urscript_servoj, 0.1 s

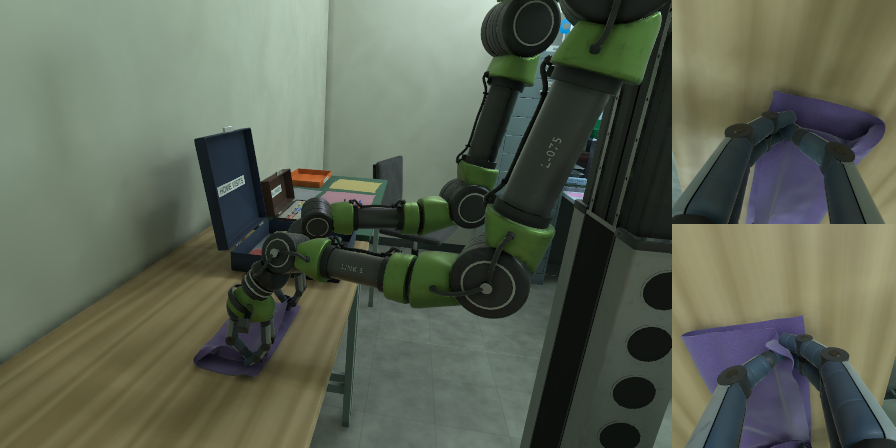R joints -14 3 86 -15 -52 -156, 539 -129 847, -1 0 -100, -100 9 1, 0, tips 0 -3 146, 12 3 146, -12 5 147. L joints -18 5 83 -19 -52 -150, 546 100 846, 0 0 -100, 100 9 0, 0, tips 0 2 142, 12 4 144, -12 -3 146. Torso joints 745. Base. Camera 291 768 1356, 14 -94 -31, -99 -16 5
servoj([-0.2460, 0.0569, 1.4965, -0.2670, -0.9054, -2.7145]) # right
rq_move(255) # right
set_thumb([0.000, -0.003, 0.146]) # right
set_index([0.012, 0.003, 0.146]) # right
set_middle([-0.012, 0.005, 0.147]) # right
servoj([-0.3135, 0.0953, 1.4483, -0.3272, -0.9139, -2.6234]) # left
rq_move(255) # left
set_thumb([0.000, 0.002, 0.142]) # left
set_index([0.012, 0.004, 0.144]) # left
set_middle([-0.012, -0.003, 0.146]) # left
set_torso([0.745])
set_base([0.000, 0.000, 0.0000])

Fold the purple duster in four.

servoj([-0.2448, 0.0552, 1.4950, -0.2661, -0.9046, -2.7152]) # right
set_thumb([0.000, 0.028, 0.124]) # right
set_index([0.012, -0.022, 0.132]) # right
set_middle([-0.012, -0.020, 0.132]) # right
servoj([-0.3131, 0.0948, 1.4472, -0.3278, -0.9125, -2.6245]) # left
set_thumb([0.000, -0.021, 0.127]) # left
set_index([0.012, 0.021, 0.133]) # left
set_middle([-0.012, 0.020, 0.132]) # left
set_base([0.000, 0.000, -0.0001])
